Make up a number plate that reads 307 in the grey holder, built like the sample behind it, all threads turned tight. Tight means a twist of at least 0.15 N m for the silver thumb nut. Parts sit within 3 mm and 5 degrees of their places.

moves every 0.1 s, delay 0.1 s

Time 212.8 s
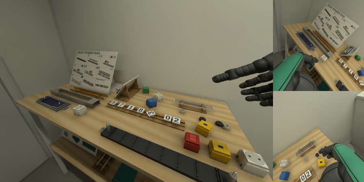C526 R552524301456562565590531532096t515488623i521606624m504606625r487607622l472604602e615503210 L418517286575557533554475420096t515512623i521394624m504394625r487393622l472396602e379536184 E501507

hold
R500498499 L500498499
R500493499e498492496 L500493499e501492497
R500487498501500500500e497482492 L500487498501500500500e501484494
R500481497e496473490 L500481497e500476492
R500477497e495467490 L500478497e499472492
R500474498e494465490 L500475498e498469495
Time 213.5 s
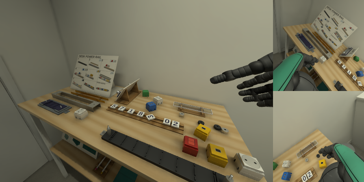C524 R552524303456562565590531532096t515488623i521606624m504606625r487607622l472604602e614502210 L418517288575556534554476420096t515512623i521394624m504394625r487393622l472396602e379536184 E501507

R500471500e493464490 L500471500e497469498
R500474500e494467491 L500474500e497471498
R501477500e495469493 L500477500e497474497
R500479500e496470493 L500479500e498474497
R500479500e496471494 L500479500e498475497
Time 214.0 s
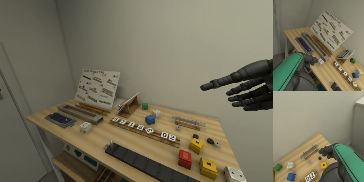C520 R552527312456562565590531532096t515488623i521606624m504606625r487607622l472604602e611499214 L418520297575556534554476420096t515512623i521394624m504394625r487393622l472396602e377535192 E501507

R500481500e496472495 L500481500e498476497
R500481500e497472495 L500481500e498476497
R501479500e496471495 L500479500e498475497
R500479500e496471495 L500479500e498475498
R500478500e496471495 L500478500e498475499
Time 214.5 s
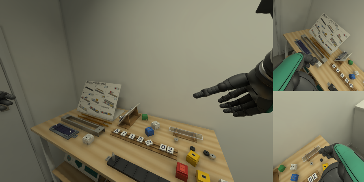C516 R552530319456562565590531532096t515488623i521606624m504606625r487607622l472604602e609498219 L418524304575556534554476420096t515512623i521394624m504394625r487393622l472396602e376536198 E501507

R500480500e496472496 L501479501e498475498
R500479500e496472496 L501479501e498475499
R501479501e496472496 L500479501e498476499
R501478501e496472497 L500478500e498476499
R500479500e496472497 L500479500e498475499
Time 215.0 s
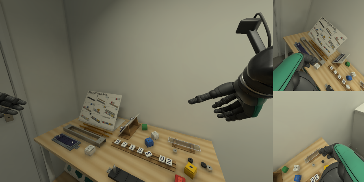C513 R552533326456562565590531532096t515488623i521606624m504606625r487607622l472604602e607497223 L418526310575556534554476420096t515512623i521394624m504394625r487393622l472396602e375537204 E501507

R500479500e496472497 L500479501e498475499
R500478501e496472498 L500478501e498475500
R500478501e496472498 L500478501e499475499
R500478501e496472498 L500478501e499474499
R500480501e496473498 L500480501e499474498
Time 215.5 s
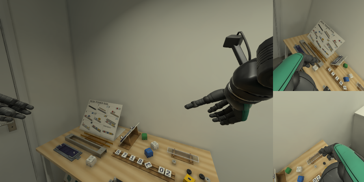C511 R552535331456562565590531532096t515488623i521606624m504606625r487607622l472604602e605498227 L418528316575556534554476420096t515512623i521394624m504394625r487393622l472396602e374539208 E501507

R500484501499500500500e497474499 L500484501499500500500e500474497
R500490500e498480500 L500489501e500480496
R500495500e499489500 Le501488497
hold
hold
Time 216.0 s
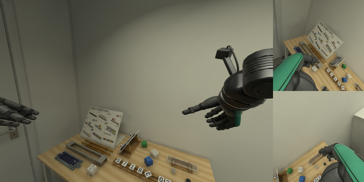C509 R552539335456562565590531531096t515488623i521606624m504606625r487607622l472604602e604497230 L418532320575557533554475420096t515512623i521394624m504394625r487393622l472396602e374539211 E501507

hold
hold
R500498500
B500501500
B503505497
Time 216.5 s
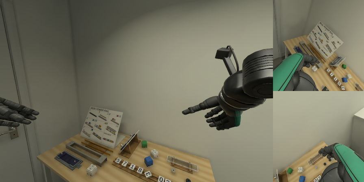C509 R552538335456562565590531531096t515488623i521606624m504606625r487607622l472604602e604497230 L418532320575557533554475420096t515512623i521394624m504394625r487393622l472396602e374539210 E501507

B507514493
B513524487
B518533482
B523541478
R496500503 B526549474
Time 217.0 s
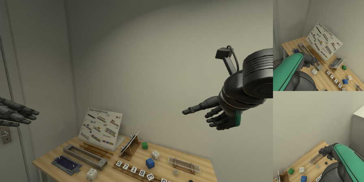C509 R552538335456562565590531532096t515488623i521606624m504606625r487607622l472604602e603497230 L418531320575557534555475420096t515512623i521394624m504394625r487393622l472396602e374539211 E501507

B530554471
B533558468
B535561467
B535564466
B535563466
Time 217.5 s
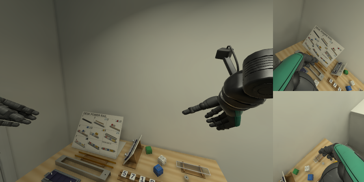C509 R552538335456562565590531532096t515488623i521606624m504606625r487607622l472604602e607497230 L418531320575557534555475420096t515512623i521394624m504394625r487393622l472396602e377539208 E501507

B534561467
B532558469
B529553471
B526547475
B522539479
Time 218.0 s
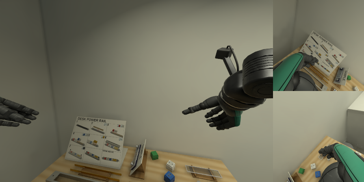C510 R552538335456562565590531531096t515488623i521606624m504606625r487607622l472604602e605497230 L418532319575556533554475420096t515512623i521394624m504394625r487393622l472396602e375539210 E501507

B517531484
B511521488
B506512494
hold
hold
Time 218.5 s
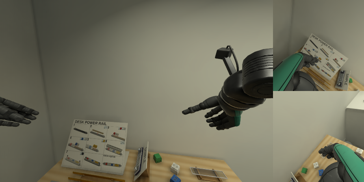C510 R552538335456562565590531531096t515488623i521606624m504606625r487607622l472604602e604497230 L418532319576556533554475420096t515512623i521394624m504394625r487393622l472396602e375539210 E501507

hold
hold
hold
hold
hold
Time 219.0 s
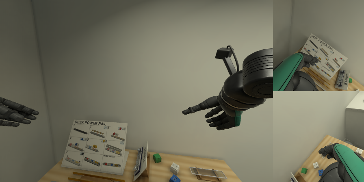C510 R552538335456562565590531532096t515488623i521606624m504606625r487607622l472604602e604497230 L418532319575557533554475420096t515512623i521394624m504394625r487393622l472396602e375539210 E501507

hold
hold
E492510
E471535
E442569
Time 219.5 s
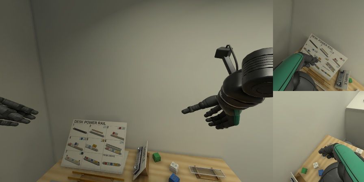C510 R551538335455562564589531533096t515488623i521606624m504606625r487607622l472604602e604497231 L417531318575557534555475421096t515512623i521394624m504394625r487393622l472396602e374538209 E500508

E414602
E397622
E395624
E410607
E438574
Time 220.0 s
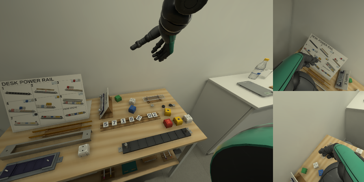C540 R501526347432562539567531567096t515488623i521606624m504606625r487607622l472604602e592485275 L386520275553557563584475452096t515512623i521394624m504394625r487393622l472396602e394527158 E475538

hold
hold
hold
hold
hold
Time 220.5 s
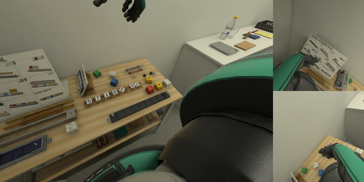C551 R481522348427562528555531577096t515488623i521606624m504606625r487607622l472604602e584481291 L380516258542557571591475466096t515512623i521394624m504394625r487393622l472396602e407523144 E466549

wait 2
Rm500497500
Ri498500500m500480498r500487501l500497502
Ri496500500m500453483r500460494l502476507
Ri495500500m502444459r502439468l506444494
Rm503461454r503450451l507439465
Ri498500500m502485468r502476457l504463454
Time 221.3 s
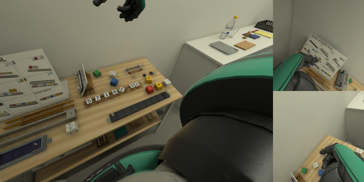C551 R481522348427562528555531577072t515488623i516605624m506546588r489544592l477548596e584481291 L380516258542557571591475466096t515512623i521394624m504394625r487393622l472396602e407523144 E466549

Rr501495478l501491465
Rm500500496l500500488
Rr500500495l501501495
R500500500r500501496
R500501500498500501500r500500498
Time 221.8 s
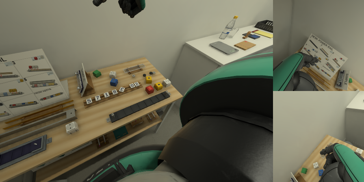C551 R481522348427562528555531577072t515488623i515605624m506544574r490540567l479539560e584481291 L380516258542557571591475466096t515512623i521394624m504394625r487393622l472396602e407523144 E466549

R500503499496500502500r500500499
R501505499494500503500r500500499e503503501
R501507498492500505500e505504500
R500507497490499506500e506506502
R499508496487499508500e507508504
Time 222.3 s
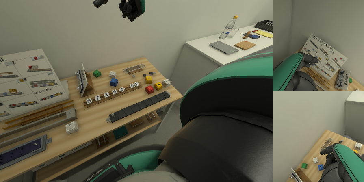C551 R481525346422560520553543573072t515488623i515606624m506544574r490540566l479539560e586483292 L380516258542557571591475466096t515512623i521394624m504394625r487393622l472396602e407523144 E466549

R499507496485499510500e508509504
R498507496483499512500e509511504
R497506495482499514500e510513505
R496504495480499516500e511515506
R495500495479500518500e512516507
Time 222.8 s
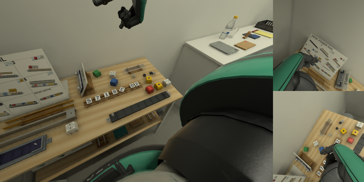C551 R479527343410545503538573556072t515488623i515606624m506544574r490540566l479539560e590489294 L380516258542557571591475466096t515512623i521394624m504394625r487393622l472396602e407523144 E466549

R494497497478500520500e512518508
R493493500477501523500e512519508
R494490504476502526500e512522508
R496485509475504527500e512524508
R498483514475506529500e512526508
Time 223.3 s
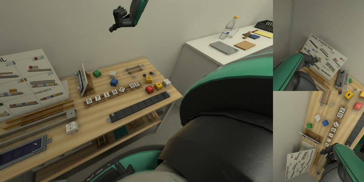C551 R476522344400504496503598519072t515488623i515606624m506544574r490540566l479539560e596499298 L380516258542557571591475466096t515512623i521394624m504394625r487393622l472396602e407523143 E466549

R501482521475508530500e511527509
R505483529474510531500e510528509
R509487537473513530500e509530509
R514493544472515529500e507533510
R518501549471517528500e506533509
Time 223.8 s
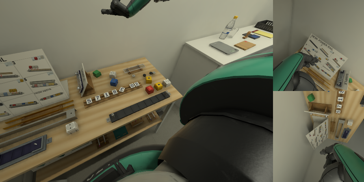C551 R479512361413457525452585479072t515488623i515606624m506544574r490540566l479539560e601513303 L380516258542557571591475466096t515512623i521394624m504394625r487393622l472396602e407523144 E466549

R521513553469519526500e504533509
R522527555467520523500e502533509
R522541554464520520500e499534510
R521556550462520517500e499537509
R517569542461519514500
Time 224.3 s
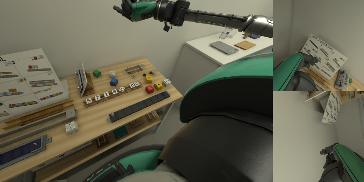C551 R492528390449461577416541464072t515488623i515606624m506544574r490540566l479539560e601530307 L380515258542557571591475466096t515512623i521394624m504394625r487393622l472396602e407523144 E466549

R510580531460516510500
R504590519457514508500
R500587512455512507500
R498574509453512509500e486530510 Le499500500
R492554507452511512500e483529511
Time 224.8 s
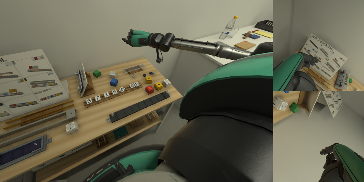C551 R496571402472522593404500472072t515488623i515606624m506544574r490540566l479539560e596546312 L380516258542557571591475466096t515512623i521394624m504394625r487393622l472396602e407523143 E466549

R485545499449507514500e480527512
R475531490449503516500e477523513
R466521478450499516500e474520514
R458510468452494516500e472517514
R455502461458488513500e470514515
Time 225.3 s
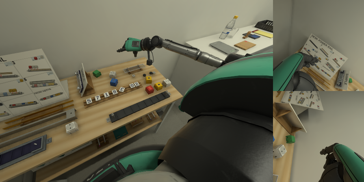C551 R481589393460580546409459493072t515488623i515606624m506544574r490540566l479539560e584558319 L380516258542557571591475466096t515512623i521394624m504394625r487393622l472396602e407523143 E466549

R460504459471480503500e467511516
R472514462488473492500e466508516
R483519468500469486500e467503514
R491521472505468484500e468500513
R496517475506469485500e470497512
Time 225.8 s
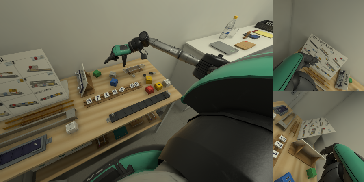C551 R468596373461592508414466462072t515488623i515606624m506544574r490540566l479539560e568562326 L380516258542557571591475466096t515512623i521394624m504394625r487393622l472396602e407523143 E466549

R500513478506471486500e472495511
R503508481505472486500
R505505484504474487500
R506502486503476488500
R508500489502478489500
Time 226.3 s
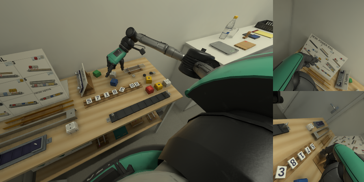C551 R470601363480598501437488423072t515488623i515606624m506544574r490540566l479539560e555559331 L380516258542557571591475466096t515512623i521394624m504394625r487393622l472396602e407523143 E466549

R508497492502480490500
R508496494501482491500
R507494495501484491500
R506494496501487492500
R505495498500490494500
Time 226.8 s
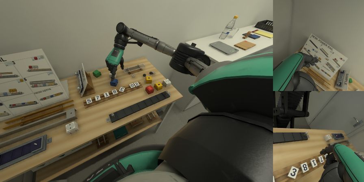C551 R474599360495600500463498407072t515488623i515606624m506544574r490540566l479539560e546555333 L380516258542557571591475466096t515512623i521394624m504394625r487393622l472396602e407523143 E466549

R505496498500492496500
R504496499500494497500
R502497499500496498500
Re498495501
hold
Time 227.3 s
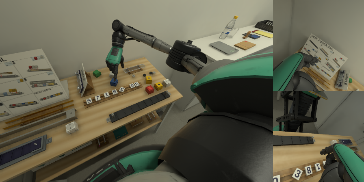C551 R476598360500600500472500404072t515488623i515606624m506544574r490540566l479539560e543554333 L380516258542557571591475466096t515512623i521394624m504394625r487393622l472396602e407523143 E466549

hold
hold
R501512500t500504501i500497501
R501526500500500499500t500509502i500491502
R501540500t500511501i500489501
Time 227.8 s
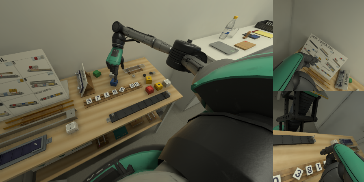C551 R476603360500600500471500404066t515492624i515602625m506544574r490540566l479539560e542555333 L380516258542557571591475466096t515512623i521394624m504394625r487393622l472396602e407523144 E466549

R500545500t500512499i500488499
R501541500501500500500t500510496i500489493
R500530500t500510490i500488485
R501516500t500512484i500488484
Rt501510486i501491489
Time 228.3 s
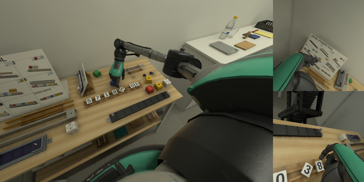C551 R476620360501600500471500404036t516511615i516580611m506544574r490540566l479539560e540561330 L380516258542557571591475466096t515512623i521394624m504394625r487393622l472396602e407523143 E466549

Rt500505492i501497496
Rt500503497i500498499
Rt499500501i500498500
R500504498t500502499i500499500
R500512496500499500500t500504499i500497499m500500499r500500499
R500521494t501502499i500501500m500499500r500500499
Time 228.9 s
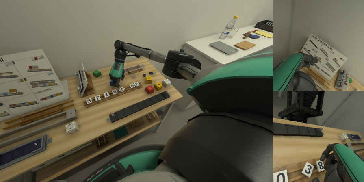C551 R476621359500600500471501404026t516518607i516574607m506544574r490540566l479539560e540562330 L380516258542557571591475466096t515512623i521394624m504394625r487393622l472396602e407523143 E466549

R500528494499499501500r500501500
R500529496i500501501r500500501
R500524498
R500515499m500501500
R501507500
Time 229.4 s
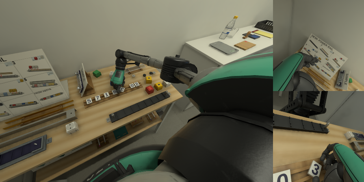C551 R476634357500600499472499404025t517519606i516575608m506543574r490540567l479539560e537567328 L380516258542557571591475466096t515512623i521394624m504394625r487393622l472396602e407523143 E466549

Rr500500499
hold
hold
R500499501501500499500t500504500i500495500
R501499501501501499500
Rt500504500i500495500e502496502
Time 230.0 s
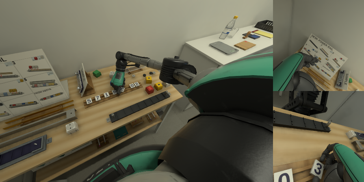C551 R476635358500600500472500404022t517521607i517572608m506544574r490540566l479539560e537567328 L380516258542557571591475466096t515512623i521394624m504394625r487393622l472396602e407523143 E466549

Ri501495500
Rt500499500i501498499
Rt500501499i501496498m500500497r500501498l500500498
Rt500505498i500495497r500500497
Ri500496498m500500497r500500497l501500497
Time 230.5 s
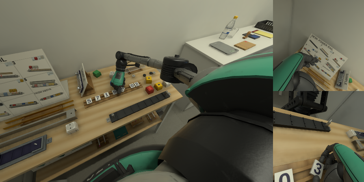C551 R477635358501600500472501404020t517522607i517569607m506544573r490540565l479539559e538566328 L380516258542557571591475466096t515512623i521394624m504394625r487393622l472396602e407523143 E466549

Rt501506498i501493498m500500497r500500497
R500498500m500500497r500500497l501501497
R500490500500502500500m500500497r500500497
R499481500500505500500t500506498m500500497r500500497l500500498
R498474498500511501500m500500497r500500497l500500498
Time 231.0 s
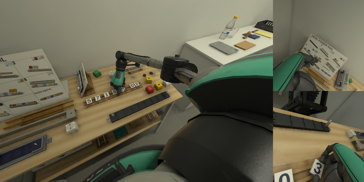C551 R477632358501600500470501405019t518523607i517569608m506544568r490540560l479540555e540565329 L380516258542557571591475466096t515512623i521394624m504394625r487393622l472396602e407523143 E466549

R496472495500516501500
R493472492500519501500m500500497r500501498l500501498
R490474489499520501500
R487477487499521501500
R485480484499521501500m500501498r499501499l500501499
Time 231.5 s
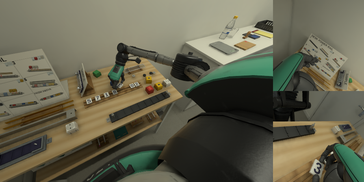C551 R473619354500600500444500417019t518523607i517569608m506544564r491541557l479541552e552563329 L380516258542557571591475466096t515512623i521394624m504394625r487393622l472396602e407523143 E466549

R483482482499520501500e517495500
R482483481500520501500
R481486480500520501500t499506498r500502499
R480488479500520502500
R480490479499520502500
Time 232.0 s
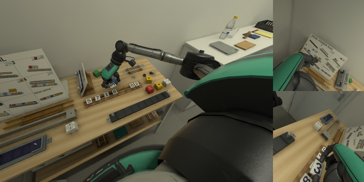C551 R464610345499600500418499442019t517523607i517569608m506545562r490542556l478542551e559561329 L380515258542557571591475466096t515512623i521394624m504394625r487393622l472396602e407523143 E466549

R480490479499520502500
R480492479500520501500
R480493478500521501500
R479493478500521501500
R479494478500520502500
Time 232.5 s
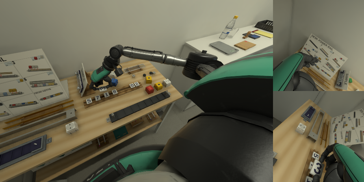C551 R454606334498600500403498475019t517523607i517569608m506545562r490543556l478542551e560561329 L380516258542557571591475466096t515512623i521394624m504394625r487393622l472396602e407523143 E466549

R479495477500520502500
R479497477500520501500e486503501
R479497478500520501500e481504501
R479497477500520501500
R479499477500521501500
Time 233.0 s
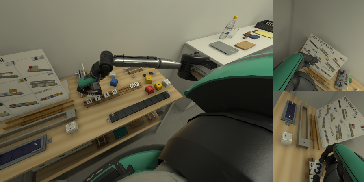C551 R444605324496600501400496506019t517523607i517569608m506545562r490543556l478542551e554563329 L380516258542557571591475466096t515512623i521394624m504394625r487393622l472396602e407523143 E466549

R479499477500521501500
R479499477501520501500
R479500477501520501500
R479501477501520501500
R479502477500520501500
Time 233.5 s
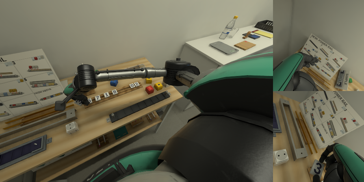C551 R434605313496600503409495541019t517523607i517569608m506545562r490543556l478542551e539569327 L380516258542557571591475466096t515512623i521394624m504394625r487393622l472396602e407523143 E466549

R479502477500520501500e458508486
R479503477501520500500e457506484
R479504478501520500500e457506480
R479505478501520501500e459507476
R480507478501520501500e461506473
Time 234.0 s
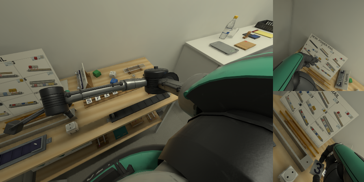C551 R422606300497600505431494572019t517523607i517569608m506545562r490543556l478542551e514575316 L380516258542557571591475466096t515512623i521394624m504394625r487393622l472396602e407523143 E466549

R481508479501519500500e464504472
R486509484501516500500e472500478
R491509490501511500500e482498486
R496506496500506500500e492498494
hold
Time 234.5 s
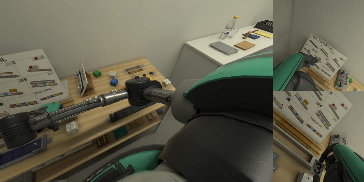C551 R415611292498600507453493588019t517523607i517569608m506545562r490543556l478542551e502575307 L380516258542557571591475466096t515512623i521394624m504394625r487393622l472396602e407523144 E466549

hold
hold
hold
B500502500
B501508500
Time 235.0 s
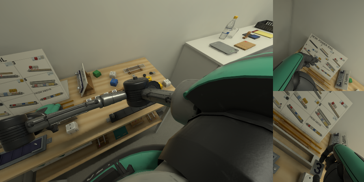C551 R414611292498600507454493589019t517523607i517569608m506545562r490543556l478542551e502575307 L380516258542557571591475466096t515512623i521394624m504394625r487393622l472396602e407523143 E466549

B501517500
B502526499
R497501498501500500500 B502534499
B503541499
B503547499
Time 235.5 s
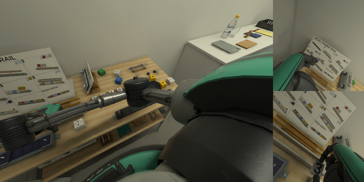C551 R415611292498600507454493588019t517523607i517569608m506545562r490543556l478542551e502575307 L380516258542557571591475466096t515512623i521394624m504394625r487393622l472396602e407523143 E466549

B504551499
B503553499
B503554499
B503554498
R500499499 B504551499
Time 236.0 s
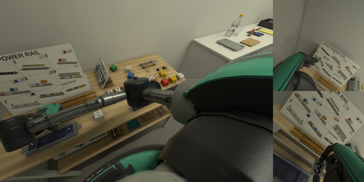C551 R415611292498600507454492588019t517523607i517569608m506545562r490543556l478542551e505575308 L380516258542557571591475466096t515512623i521394624m504394625r487393622l472396602e410523145 E466549

B503547499
B503541499
B502534499
Rt501506497i501493499 B502525500
B501516500
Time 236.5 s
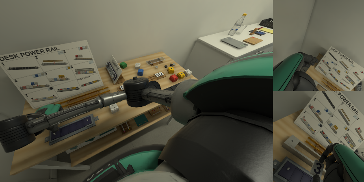C551 R415611292498600508454492588019t517523607i517569608m506545562r490543556l478542551e504575308 L380516258543556571590475466096t515512623i521394624m504394625r487393622l472396602e409523145 E466549

B501507499
hold
hold
hold
hold
